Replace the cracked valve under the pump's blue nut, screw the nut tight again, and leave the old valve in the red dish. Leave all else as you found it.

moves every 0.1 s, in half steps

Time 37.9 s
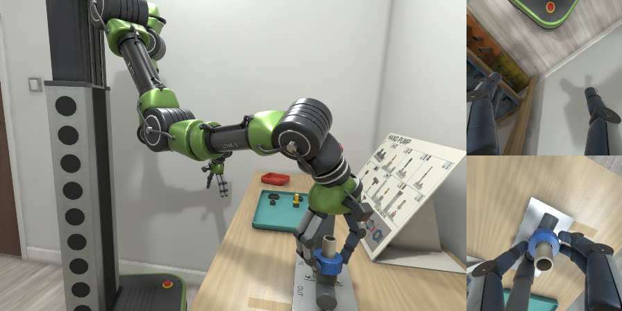C510 R544564359499600500402499482045t500467645i512530647m488530646e462515413 L482603575500600500441500581126t500575645i512426647m488426647e408532559

R500498503500630497500t500503501i500497500m500496500
R500496503499596496500t500501501i500498500m500498500
R501496501497552497500t500509499i500492499m500493499
R500496503499494499500t500517495i500487497m500488497
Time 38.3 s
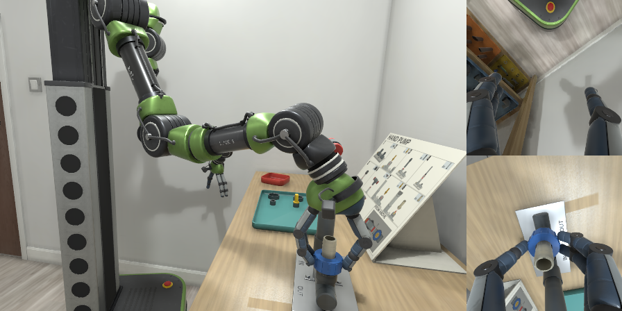C510 R544563359500600500408500538042t500469645i512528647m488528646e460519419 L482603575500600500441500581126t500575645i512426647m488426647e408532559

R499496501500446500500t500523492i500483495m500484495
R499496501500414500500t500521493
R497494503500400500500t500523492i500481494m500482495
R497494503499394499500t500522493
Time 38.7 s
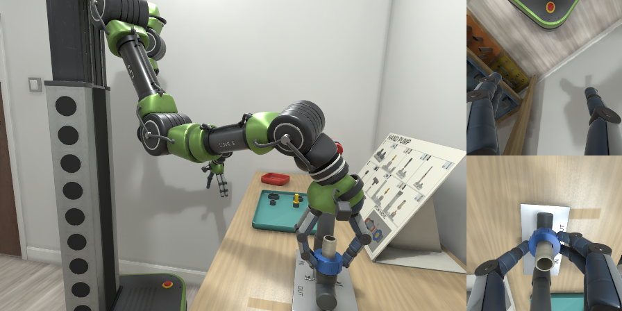C510 R544564359499600500400499504038t500471644i512527646m488527646e461517415 L482603575500600500441500581126t500575645i512426647m488426647e407532559

R499492501500398497500
R499492501500424497500
R499492501501456499500
hold
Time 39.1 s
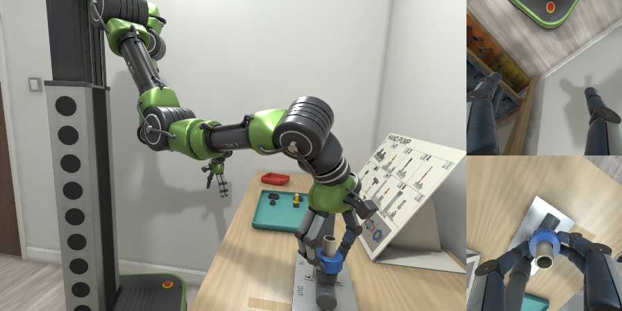C510 R544563359500600499408500460038t500471644i512527646m488527646e463513410 L482603575500600500441500581126t500575645i512426647m488426647e407532559

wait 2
R499498501
Rt500517495i500485496m500486496
R499498501500498500500t500506499i500495499m500495499
R499498501500502500500t500499500i500501500m500501500
